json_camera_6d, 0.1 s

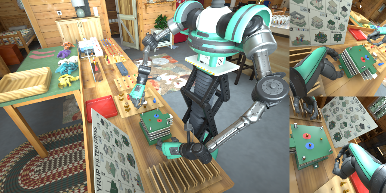R -28 60 945, 6 81 58, -48 53 -70, 9, tips 18 29 107, 18 62 109, 6 44 68, -10 41 60, -22 40 55. L 109 219 771, 1 -3 100, 96 -27 -2, 45, tips 15 -17 124, 24 -77 125, 7 -77 125, -10 -40 66, -21 -40 59. Base. Camera 719, -5 -81 -58
{"right": {"position": [-0.028, 0.060, 0.945], "rotation": [0.875, 0.238, -0.422, -0.481, 0.534, -0.695], "gripper": 0.009, "thumb": [0.018, 0.029, 0.107], "index": [0.018, 0.062, 0.109], "middle": [0.006, 0.044, 0.068], "ring": [-0.010, 0.041, 0.060], "little": [-0.022, 0.040, 0.055]}, "left": {"position": [0.109, 0.219, 0.771], "rotation": [-0.268, -0.963, -0.027, 0.963, -0.268, -0.017], "gripper": 0.045, "thumb": [0.015, -0.017, 0.124], "index": [0.024, -0.077, 0.125], "middle": [0.007, -0.077, 0.125], "ring": [-0.010, -0.040, 0.066], "little": [-0.021, -0.040, 0.059]}, "base": [0.000, 0.000, 0.000]}

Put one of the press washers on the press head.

{"right": {"position": [-0.011, 0.081, 0.901], "rotation": [0.875, 0.238, -0.422, -0.481, 0.533, -0.696], "gripper": 0.006, "thumb": [0.017, 0.030, 0.106], "index": [0.018, 0.058, 0.107], "middle": [0.006, 0.044, 0.068], "ring": [-0.010, 0.041, 0.060], "little": [-0.021, 0.040, 0.055]}, "left": {"position": [0.109, 0.219, 0.771], "rotation": [-0.268, -0.963, -0.027, 0.963, -0.268, -0.017], "gripper": 0.045, "thumb": [0.015, -0.017, 0.124], "index": [0.024, -0.077, 0.125], "middle": [0.007, -0.076, 0.125], "ring": [-0.010, -0.040, 0.066], "little": [-0.022, -0.040, 0.059]}, "base": [0.000, 0.000, 0.000]}
